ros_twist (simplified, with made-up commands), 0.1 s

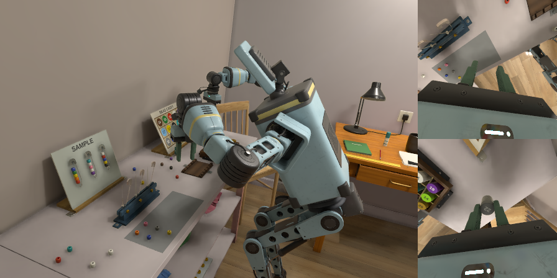R 552 -273 136, 1 -1 -100, 87 -49 1, 28. L 381 420 180, 0 0 -100, -70 -71 0, 42. Base. Camera -43 1348 677, 32 -87 -38, -92 -37 8

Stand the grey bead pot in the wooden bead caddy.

right_twist: {linear: {x: -0.098, y: 0.064, z: 0.034}, angular: {x: 0.00, y: -0.02, z: 1.67}}
right_gripper: {position: 0.019}
left_twist: {linear: {x: 0.000, y: 0.000, z: 0.000}, angular: {x: 0.00, y: 0.00, z: 0.00}}
left_gripper: {position: 0.042}
cmd_vel: {linear: {x: 0.000, y: 0.000}, angular: {z: 0.00}}
